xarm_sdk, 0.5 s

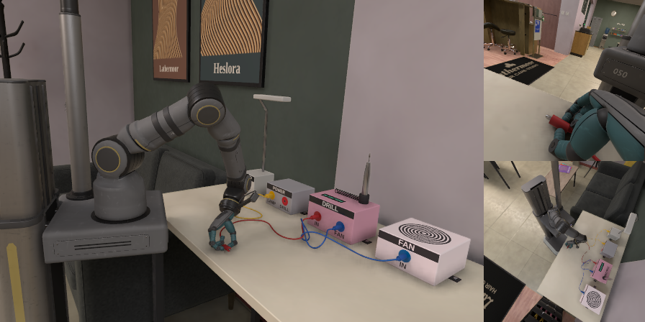R 333 -72 -2, 16 -51 -85, -96 -29 0, 5, tips 15 26 90, 15 50 91, 5 36 62. Base. Camera 126 -905 460, 27 93 -23, 96 -27 4
arm.set_servo_cartesian([333.4, -72.4, -1.8, -180.0, -32.0, -73.0])
arm.set_gripper_position(48)
arm.move_thumb(14.8, 25.9, 90.2)
arm.move_index(15.2, 49.8, 91.5)
arm.move_middle(5.3, 36.4, 62.4)
base.move(0.0, 0.0, 0.0)

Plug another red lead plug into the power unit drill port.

arm.set_servo_cartesian([333.7, -72.3, 17.0, -180.0, -32.1, -72.9])
arm.set_gripper_position(0)
arm.move_thumb(15.5, 29.4, 89.4)
arm.move_index(15.6, 45.1, 89.0)
arm.move_middle(5.3, 36.5, 57.2)
base.move(0.1, 0.0, 0.0)
